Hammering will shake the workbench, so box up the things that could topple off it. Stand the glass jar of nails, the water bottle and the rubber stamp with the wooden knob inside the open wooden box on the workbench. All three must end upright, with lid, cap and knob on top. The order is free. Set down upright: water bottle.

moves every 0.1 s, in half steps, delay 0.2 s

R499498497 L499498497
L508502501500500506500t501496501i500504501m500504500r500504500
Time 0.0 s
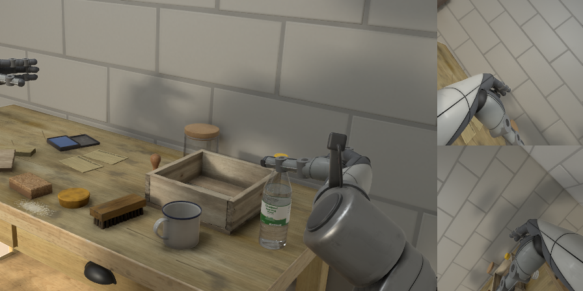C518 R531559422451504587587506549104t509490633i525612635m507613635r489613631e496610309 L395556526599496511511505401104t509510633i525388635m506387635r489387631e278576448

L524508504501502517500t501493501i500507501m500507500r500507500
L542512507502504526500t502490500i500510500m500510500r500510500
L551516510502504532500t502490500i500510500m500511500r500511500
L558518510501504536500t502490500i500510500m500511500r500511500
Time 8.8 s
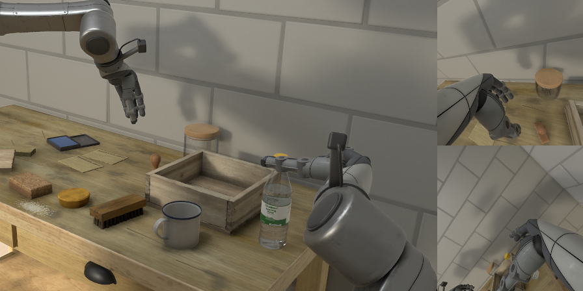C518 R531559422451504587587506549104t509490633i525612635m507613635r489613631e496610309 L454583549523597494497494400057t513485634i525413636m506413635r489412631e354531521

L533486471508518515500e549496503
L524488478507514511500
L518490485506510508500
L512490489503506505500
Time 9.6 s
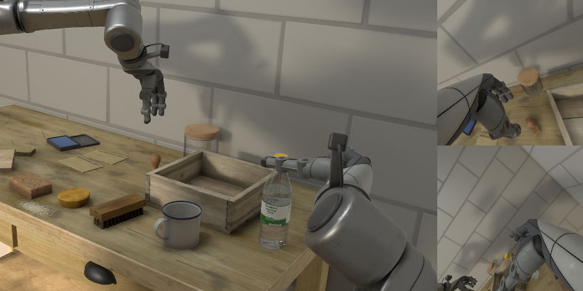C518 R531559422451504587587506549104t509490633i525612635m507613635r489613631e496610309 L463580542508600498481500402057t513485634i525413636m506413635r489412631e366530522

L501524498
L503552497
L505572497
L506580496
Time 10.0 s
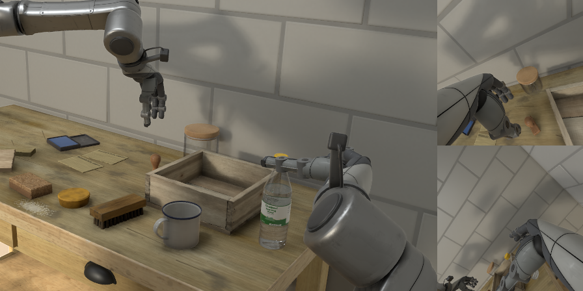C518 R531559422451504587587506549104t509490633i525612635m507613635r489613631e496610309 L463585542508600498481500402057t513485634i525413636m506413635r489412631e366532522

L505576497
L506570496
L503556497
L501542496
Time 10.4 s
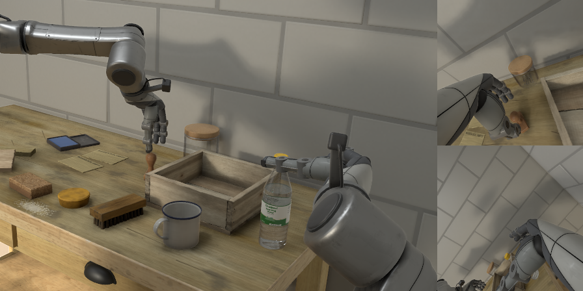C518 R531559422451504587587506549104t509490633i525612635m507613635r489613631e496610309 L465603542508600498481500402057t513485634i525413636m506413635r489412631e368539523

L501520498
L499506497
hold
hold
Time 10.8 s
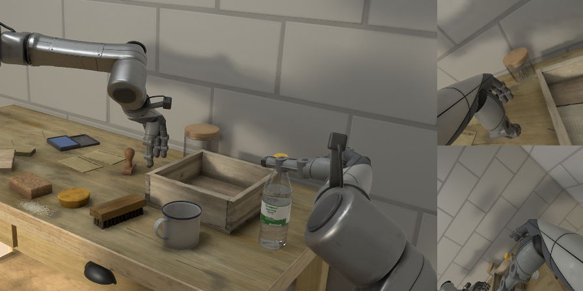C518 R531559422451504587587506549104t509490633i525612635m507613635r489613631e496610309 L465607542509600498481500402057t513485634i525413636m506413635r489412631e369542522

L487494513
L474492527
L457492534
L446496531
